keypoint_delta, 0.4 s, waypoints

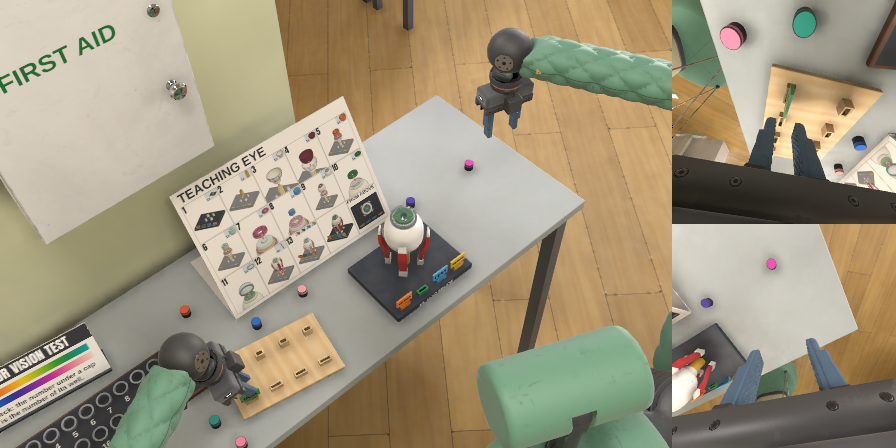R 266 1176 1186, 0 100 0, 93 0 37, 51. L -287 1336 671, 35 92 19, -47 0 88, 20. Base. Camera 1418, -6 78 62, 100 8 0

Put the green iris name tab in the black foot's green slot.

R500501501501499499501499499 L486510494500500501501500501 B500500500
